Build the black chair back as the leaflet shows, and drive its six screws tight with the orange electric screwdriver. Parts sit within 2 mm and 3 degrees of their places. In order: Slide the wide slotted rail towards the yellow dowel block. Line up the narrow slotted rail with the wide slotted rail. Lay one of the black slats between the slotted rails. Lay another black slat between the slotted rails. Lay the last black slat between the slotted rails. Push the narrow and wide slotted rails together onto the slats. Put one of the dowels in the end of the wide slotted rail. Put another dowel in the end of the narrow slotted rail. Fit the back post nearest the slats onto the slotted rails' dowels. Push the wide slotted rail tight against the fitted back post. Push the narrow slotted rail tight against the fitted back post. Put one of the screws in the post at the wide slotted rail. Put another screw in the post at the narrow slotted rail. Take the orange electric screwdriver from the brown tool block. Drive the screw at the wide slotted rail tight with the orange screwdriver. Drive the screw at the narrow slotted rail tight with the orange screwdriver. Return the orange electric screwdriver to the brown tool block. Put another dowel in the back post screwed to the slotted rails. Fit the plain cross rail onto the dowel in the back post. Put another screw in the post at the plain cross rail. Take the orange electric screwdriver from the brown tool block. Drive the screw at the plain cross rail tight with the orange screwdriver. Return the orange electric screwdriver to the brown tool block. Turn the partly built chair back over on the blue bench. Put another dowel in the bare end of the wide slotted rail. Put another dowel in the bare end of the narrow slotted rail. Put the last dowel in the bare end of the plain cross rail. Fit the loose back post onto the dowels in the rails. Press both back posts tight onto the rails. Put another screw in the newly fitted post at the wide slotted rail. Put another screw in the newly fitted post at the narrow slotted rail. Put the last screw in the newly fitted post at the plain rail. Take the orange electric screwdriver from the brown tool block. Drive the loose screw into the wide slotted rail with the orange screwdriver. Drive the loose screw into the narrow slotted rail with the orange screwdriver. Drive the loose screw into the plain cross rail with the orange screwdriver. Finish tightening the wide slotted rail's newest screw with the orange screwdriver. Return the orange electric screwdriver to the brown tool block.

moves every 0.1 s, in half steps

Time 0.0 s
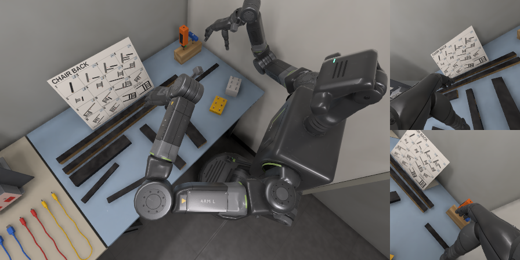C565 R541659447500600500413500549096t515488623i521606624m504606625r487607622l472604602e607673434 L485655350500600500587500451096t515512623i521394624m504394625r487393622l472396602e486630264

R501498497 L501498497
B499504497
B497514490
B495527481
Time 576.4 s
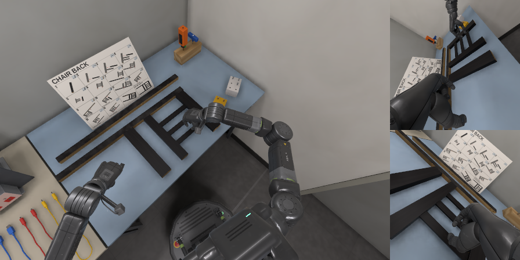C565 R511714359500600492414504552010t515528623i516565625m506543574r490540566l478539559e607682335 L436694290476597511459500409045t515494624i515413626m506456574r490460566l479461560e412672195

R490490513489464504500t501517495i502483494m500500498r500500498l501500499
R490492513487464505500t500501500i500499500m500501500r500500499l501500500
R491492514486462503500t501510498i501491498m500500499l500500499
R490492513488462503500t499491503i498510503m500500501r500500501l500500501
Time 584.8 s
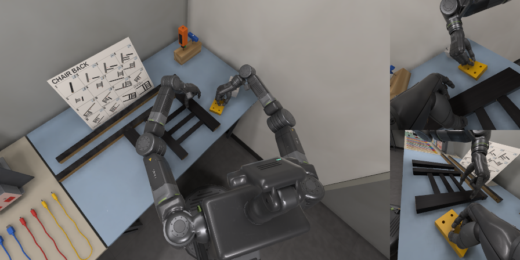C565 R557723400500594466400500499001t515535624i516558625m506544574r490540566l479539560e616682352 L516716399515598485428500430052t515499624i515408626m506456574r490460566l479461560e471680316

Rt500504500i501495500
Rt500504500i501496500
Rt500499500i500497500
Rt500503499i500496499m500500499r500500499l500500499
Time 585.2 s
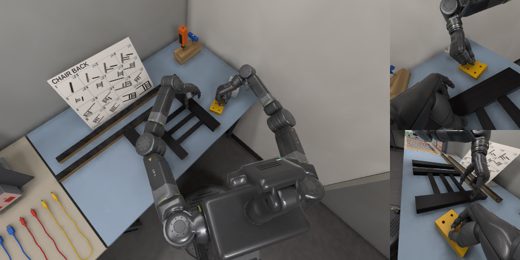C565 R557723401500594466400500499000t515536625i516556626m506544574r490540566l479539560e616682352 L516716399515598485428500430052t515499624i515408626m506456574r490460566l479461560e471680316

Rt501508497i501492497m500500497r500500497l501500497
hold
Rt501510497i501492497m500500497r500500497l501501497
Rm500500497r500500497l501501497
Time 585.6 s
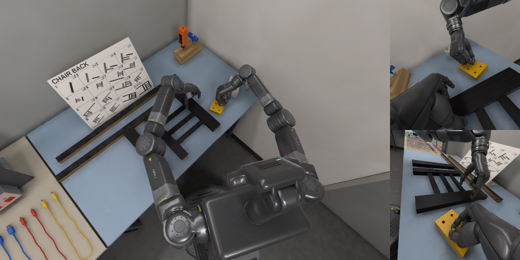C565 R557723401500594466400500499000t515537624i516555625m506544571r490540563l479539556e616682352 L516716399515598485428500430052t515499624i515408626m506456574r490460566l479461560e471680316

Rm500500497
Rm500500497r500500497l500500498
Rm500500497r500500497l500500498
hold
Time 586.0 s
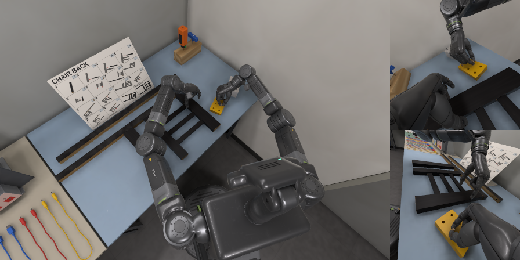C565 R557723400500594466400500499000t515537624i516555625m506544567r490540559l479540553e616682351 L516716399515598485428500430052t515499624i515408626m506456574r490460566l479461560e471680316

Rt501504499i501496499m500500499r500500499
Rt500499500i500499500m500500502r500500502l500500501
Ri500501500m500500502r500500502
Rt500498500i500501500
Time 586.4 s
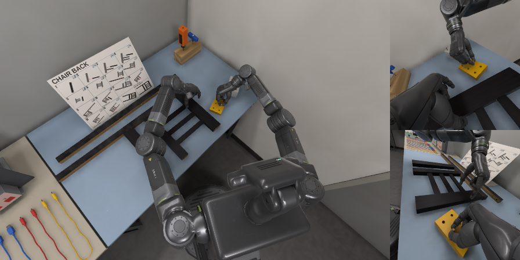C565 R557723400500594466400500499000t515535624i516556626m506544568r490540560l479540554e616682352 L516716399515598485428500430052t515499624i515408626m506456574r490460566l479461560e471680316

Rt500498500i500502500
Rt500497500i499503500
Rt500492500i499508500m500500502r500500502l500500502
Rt500491500i499508500
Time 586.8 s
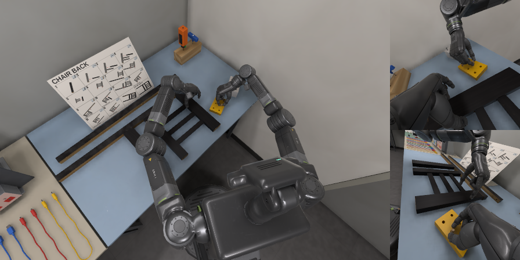C565 R557723401500594466400500499007t515530624i516561626m506544570r490540562l479540555e616682352 L516716399515598485428500430052t515499624i515408626m506456574r490460566l479461560e471680316

Rt500492500m500500502r500500502
Rt500497500m500500502r500500502l500500502
Rt500501500m500500502r500500502
Rt500503500m500500502r500500502l500500502
R499490498m500500502r500500502l500500502
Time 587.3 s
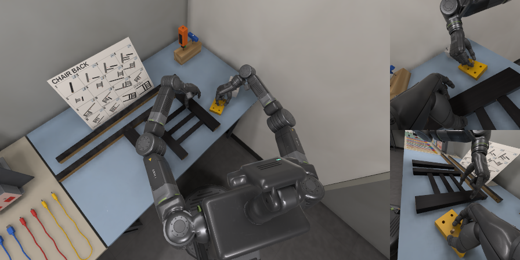C565 R557723401500594466400500499013t515526624i515565626m506544572r490540564l478540557e616682351 L516716399515598485428500430052t515499624i515408626m506456574r490460566l479461560e471680316

R499478498
R499466496r500501501l501499501
R500460496
R501462497
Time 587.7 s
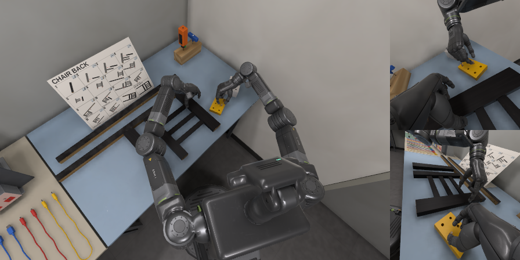C565 R557718401500594466400500499011t515528624i515565626m507544574r490540566l479539559e616680352 L516716399515598485428500430052t515499624i515408626m506456574r490460566l479461560e471680316

R501468497
R499478496
hold
hold
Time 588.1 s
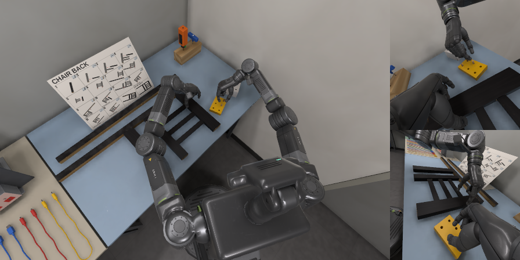C565 R557713401500594466400500499011t515528624i515565626m507544574r491540566l479539559e616678352 L516716399515598485428500430052t515499624i515408626m506456574r490460566l479461560e471680316

hold
R499514498
R499530498
R499536496
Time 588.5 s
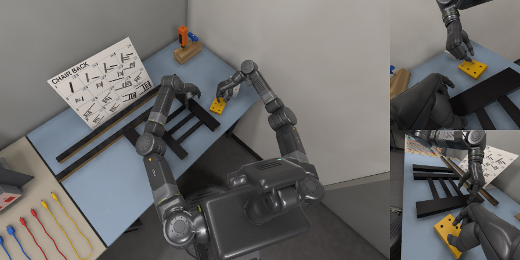C565 R557717401500594466400500499011t515528624i515565626m507544574r491540566l479539559e616680352 L516716399515598485428500430052t515499624i515408626m506456574r490460566l479461560e471680316

R500530496
R501524497
R501520497
R499510498
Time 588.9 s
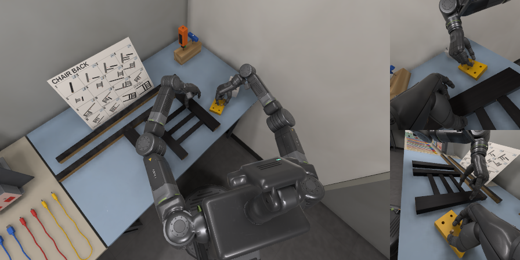C565 R557722401500594466400500499011t515528624i515565626m507544574r491540566l479539559e615682352 L516716399515598485428500430052t515499624i515408626m506456574r490460566l479461560e471680316

hold
hold
R500498496
hold
hold
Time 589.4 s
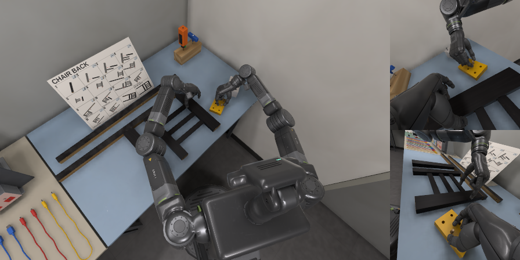C565 R557723401500594466400500499011t515528624i515565626m507544574r491540566l479539559e615683351 L516716399515598485428500430052t515499624i515408626m506456574r490460566l479461560e471680316

hold
Rt500501501i500497500
Rt500504500i501494500
Rt500504500
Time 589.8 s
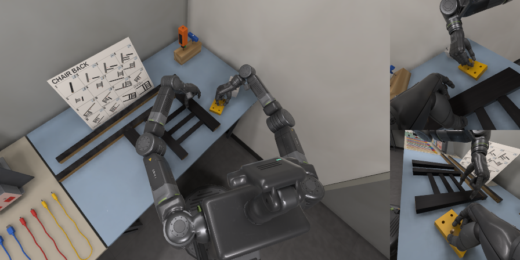C565 R557723401500594466400500499009t515529625i515563626m507544574r491540566l479539559e615683351 L516716399515598485428500430052t515499624i515408626m506456574r490460566l479461560e471680316

Rt500506500i501494500
Ri500494500
Rt499505500i500494500
Rt499506500i500494500
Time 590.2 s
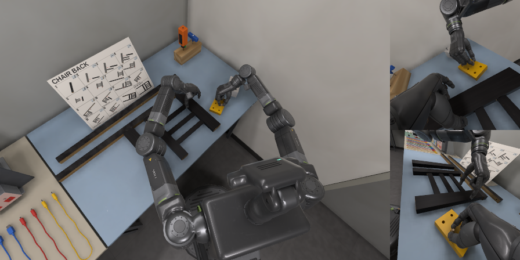C565 R557723401500594466400500499001t516534625i516556626m507544574r491540566l479539559e615683351 L516716399515598485428500430052t515499624i515408626m506456574r490460566l479461560e471680316

Rt500506499i501495499
Rt500504498
Rt500508497i501491497m500499498r500500498l500501498
Rt500509497i501490496m500500497r500500497l500500497
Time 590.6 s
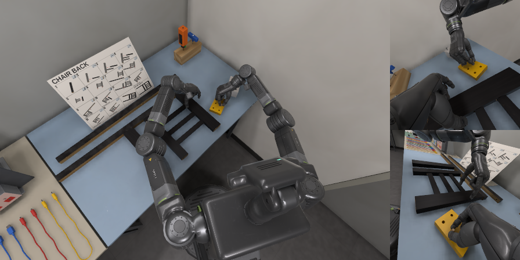C565 R557723401500594466400500499000t516536624i516554626m507544574r491540565l479539559e615683351 L516716399515598485428500430052t515499624i515408626m506456574r490460566l479461560e471680316

Rt501510497i502490496
Rm500500497r499500497l501500497
Rm500500497r499500497
Ri501491497m500500497l501501498
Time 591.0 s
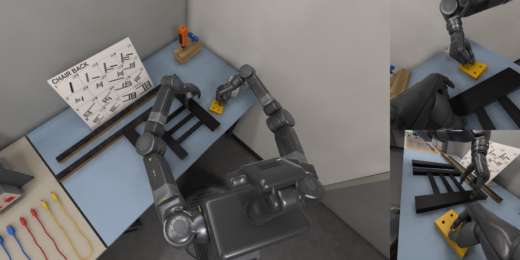C565 R557723401500594466400500499000t516536624i517553625m507544570r490540562l479539555e615683351 L516716399515598485428500430052t515499624i515408626m506456574r490460566l479461560e471680316

R499496498m500500497r500500497l500500498
R499482498 L500500496
R500462496m500500497r500501497l500500498e504478505
R504440490503498501500
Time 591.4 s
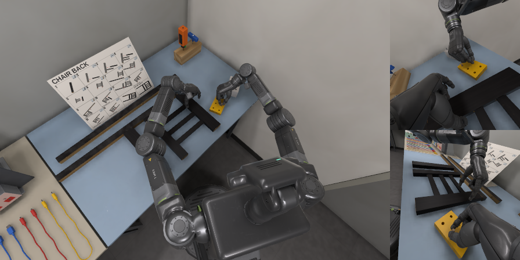C565 R557720401500594466400500499000t515536624i516554626m507544566r490540559l479539553e616681352 L516716398515598485428500430052t515499624i515408626m506456574r490460566l479461560e471680316

R512430480508494503500m500500497r500501498l500501499 L501498497
R523452465516488507500
R536486449523482510500
R544510437528478510500m500501499r500501499l500501499
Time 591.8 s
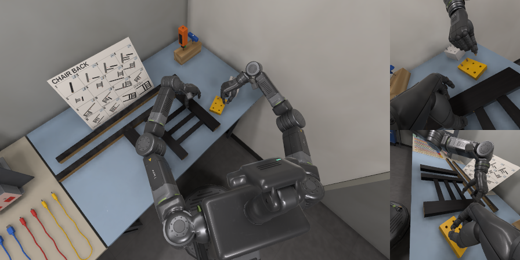C565 R560711396499597474400498493000t515536624i516554626m507544564r490541557l478540552e629682350 L516717398515598485428500430052t515499624i515408626m506456574r490460566l479461560e471680316

R545514435528478510500 L501496497
R543514435528478510500
R541514436528476510500r499501499e582518457
R541516436528476510500
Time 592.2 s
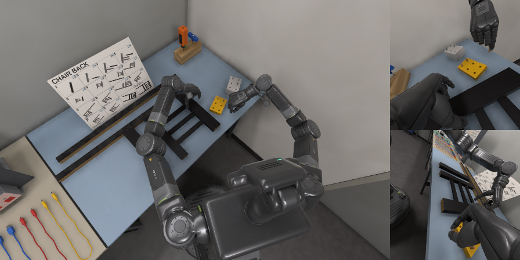C565 R571715382494600498404494473000t515536624i516554626m507545563r490542556l478541551e648688341 L516716398515598485428500430052t515499624i515408626m506456574r490460566l479461560e471680316

R542518438528476510500
R544516437528478510500
R542516438528478510500
R535516441529478512500
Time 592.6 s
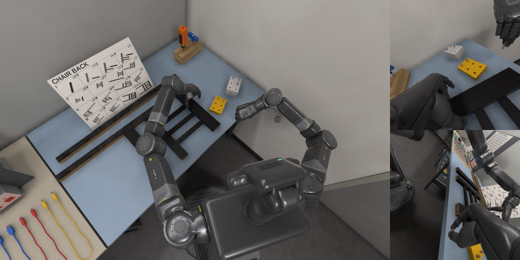C565 R579718370486597517410494456000t515536624i516553626m507545563r489543556l478541551e664689328 L516716398515598485428500430052t515499624i515408626m506456574r490460566l479461560e471680316

R524514445529480514500
R513510452529482514500
R503508458530484516500
R492508462529486519500
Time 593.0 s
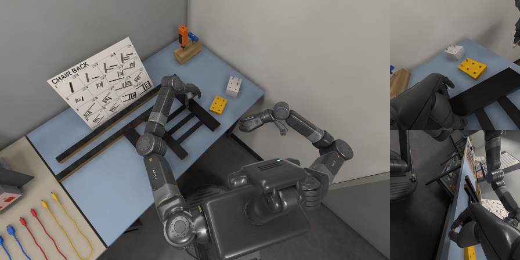C565 R582721361472589535417497444000t515536624i516553626m507545563r489543556l478541551e675687316 L516716398515598485428500430052t515499624i515408626m506456574r490460566l479461560e471680316

R482506466530488520500
R472504472530490522500
R465502477530492522500e512494480
R458502482529492523500e506506487
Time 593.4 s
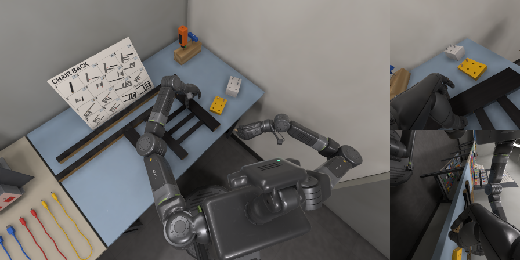C565 R576722356457574551422498437000t515536624i516553626m507545563r489543556l478541551e680686309 L516716398515598485428500430052t515499624i515408626m506456574r490460566l479461560e471680316

R453500484529492525500
R449500486529494525500
R449500486529494525500
R449502486529494525500
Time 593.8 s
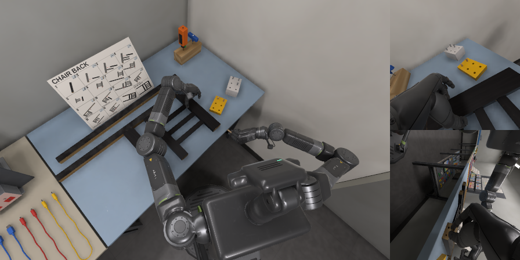C565 R566722354442554562426498433000t515536624i516553626m507545563r489543556l478541551e679691308 L516716398515598485428500430052t515499624i515408626m506456574r490460566l479461560e471680316

R450504488529496523500
R457514494522496517500
R467526503513496510500
R475530508507498506500
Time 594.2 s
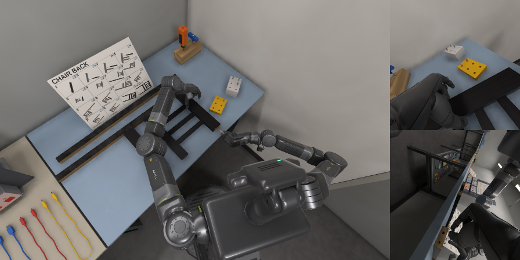C565 R557724353435535567429500430000t515536624i516553626m507545563r489543556l478541551e674702307 L516716398515598485428500430052t515499624i515408626m506456574r490460566l479461560e471680316

R484530509
R491520506
hold
hold
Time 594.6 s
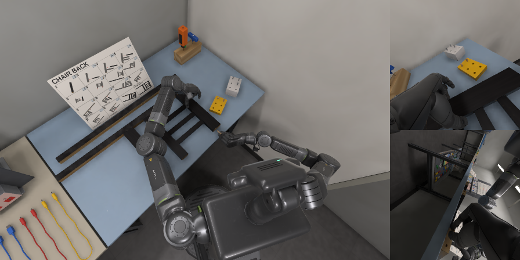C565 R554729355434534567429500430000t515536624i516553626m507545563r489543556l478541551e671706306 L516716398514598485428500430052t515499624i515408626m506456574r490460566l479461560e471680316

hold
hold
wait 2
R496498501499498498500 L499516496
R493496505497496499500 L499534496
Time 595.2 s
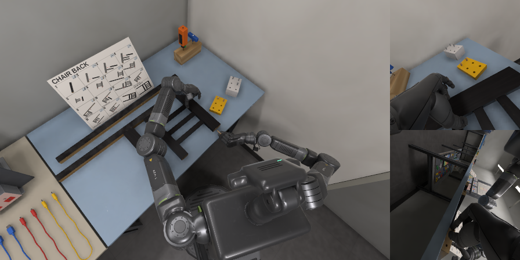C565 R554729355434534567429500429000t515536624i516553626m507545563r489543556l478541551e671706307 L516717398515598485428500430052t515499624i515408626m506456574r490460566l479461560e471681316

R492496507497496499500 L497542499
R491498506499496498500 L499538498
R494498502 L499532498
L499522496
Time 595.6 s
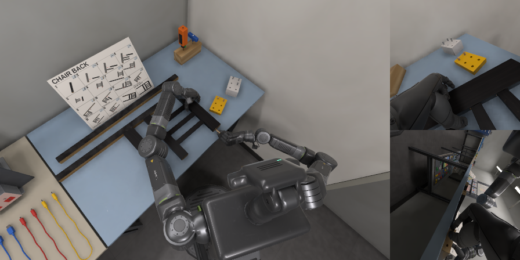C565 R553729356432536564431500428000t515536624i516553626m507545563r489543556l478541551e669707309 L516727398515598485428500430052t515499624i515408626m506456574r490460566l479461560e472685316

hold
hold
L497498499
Rt502509498 Lt500495500i500503500
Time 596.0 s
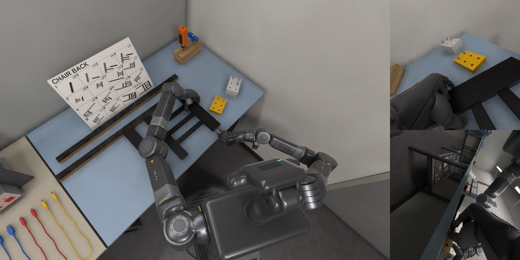C565 R553729356432536564431500428000t515536624i516553626m507545563r489543556l478541551e670707309 L516728398515598485428500430052t515499624i515408626m506456574r490460566l479461560e472686315

hold
Lt500495500i500503500
Lt500495500i500503500
Lt500495500i500503500
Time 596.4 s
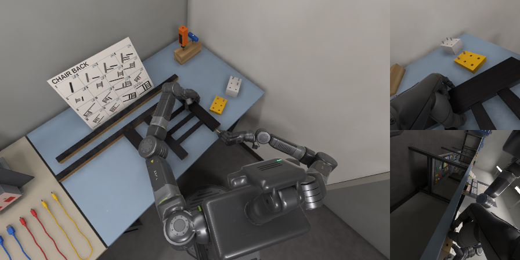C565 R553729356432536564431500428000t516536625i516554626m507545563r489543556l478541551e670707309 L516728398515598485428500430044t515493624i515411626m506456574r490460566l479461560e472686316

Lt500495500i500503500
Lt500496500i500503500
Lt500496500i500503500
Lt500501500i500504500
Li500504500
Li500499500
Lt501489499i501510499m500500499r500500499l500500499
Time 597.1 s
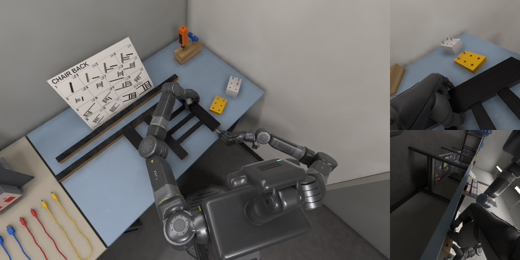C565 R553729357432536564431500428000t516536625i516554626m507545563r489543556l478541551e670707309 L516728398515598485428500430039t515490624i515416626m506456574r490460566l479461560e473686316

Lt502476497i502522497m500500497r500500497l501500497
Lt502467493i503531493
Li503530494m500500497r500500497l501499497
Lt502467492i503532492m500500497r500500497l501499497
